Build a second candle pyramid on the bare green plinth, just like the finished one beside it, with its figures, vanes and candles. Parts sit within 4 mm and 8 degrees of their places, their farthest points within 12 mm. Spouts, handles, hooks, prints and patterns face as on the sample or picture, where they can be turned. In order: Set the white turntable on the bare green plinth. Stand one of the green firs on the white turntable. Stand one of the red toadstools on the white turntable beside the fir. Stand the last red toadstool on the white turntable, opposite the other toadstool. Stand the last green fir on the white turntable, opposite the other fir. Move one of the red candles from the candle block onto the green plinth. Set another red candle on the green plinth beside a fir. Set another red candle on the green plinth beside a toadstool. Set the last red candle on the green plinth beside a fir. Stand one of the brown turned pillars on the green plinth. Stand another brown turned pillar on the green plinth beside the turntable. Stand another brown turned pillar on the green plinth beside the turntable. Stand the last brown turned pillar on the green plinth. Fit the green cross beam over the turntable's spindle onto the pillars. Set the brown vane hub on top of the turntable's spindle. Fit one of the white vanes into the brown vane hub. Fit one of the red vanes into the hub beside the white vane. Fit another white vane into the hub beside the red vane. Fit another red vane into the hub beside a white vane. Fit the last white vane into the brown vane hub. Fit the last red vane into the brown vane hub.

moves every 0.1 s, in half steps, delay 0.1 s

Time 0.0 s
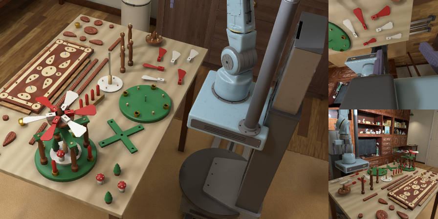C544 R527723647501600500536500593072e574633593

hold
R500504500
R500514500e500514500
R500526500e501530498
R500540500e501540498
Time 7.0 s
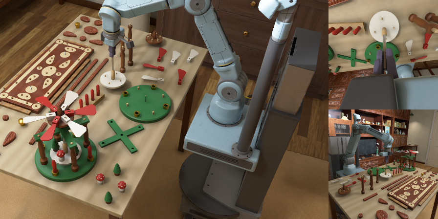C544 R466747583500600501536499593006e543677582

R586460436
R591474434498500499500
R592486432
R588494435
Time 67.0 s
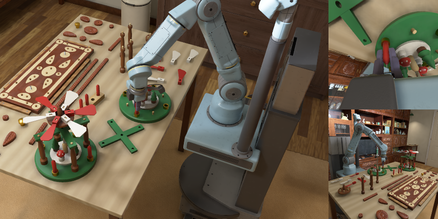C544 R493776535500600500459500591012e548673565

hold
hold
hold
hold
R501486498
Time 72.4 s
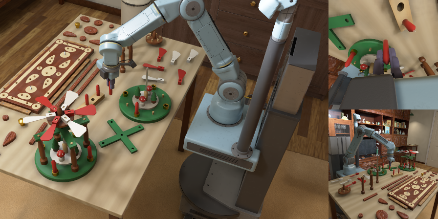C544 R468767557499600500437499578012e538679577

R553514535
R529516519
R514516509
R503510503
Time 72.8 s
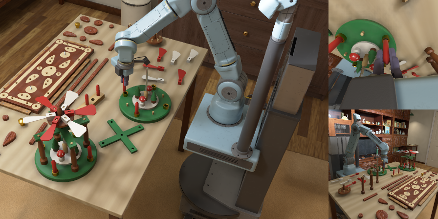C544 R480770565499600500437499578012e547675579

R502504501
R500500500
hold
hold
hold
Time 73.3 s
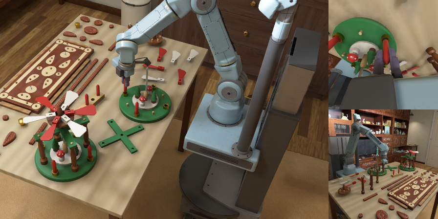C544 R480771565500600500437499578012e546675579

R500502500
R500508500
R500512500501500498500
R500512500
R500510500
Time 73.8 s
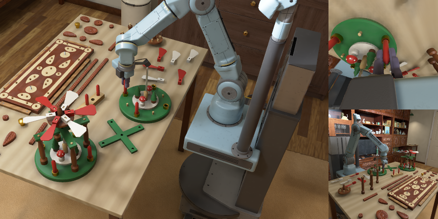C544 R480773565501600501437500578012e545675580

R500510500
R500512500
R500514500
R500516500
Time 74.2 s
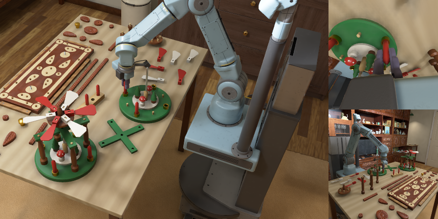C544 R480775565500600501437500578012e544676580

R500518500
R500518500
R500516500
hold
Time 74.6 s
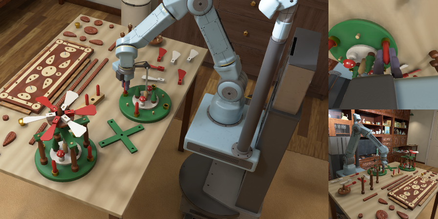C544 R480776565500600501437499578012e543677580

hold
R500508500
R500500500498500499510
R500500500498500499508
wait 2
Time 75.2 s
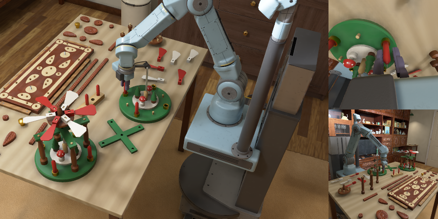C544 R480776565501600500437500578020e543677580

hold
hold
R501486496
R502470494
R503458497
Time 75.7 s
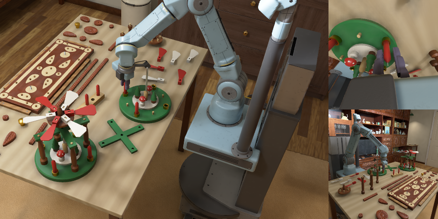C544 R480774565501600500437500578020e544676580

R496454500500500500507
R477458498
R453468495
R421486494e443532511
